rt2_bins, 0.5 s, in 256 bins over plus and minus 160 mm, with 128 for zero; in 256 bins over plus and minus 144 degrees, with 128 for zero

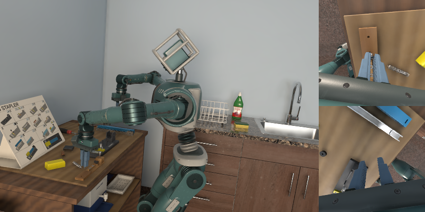R 356 -299 182, 0 0 -100, -86 -50 0, 25. L 442 284 64, 1 0 -100, 85 -53 1, 7. Base. Camera 185 1453 577, -4 -98 -19, -100 3 9

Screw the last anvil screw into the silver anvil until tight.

0 128 128 128 128 128 128 198 119 32 148 128 128 165 254 128 128 128
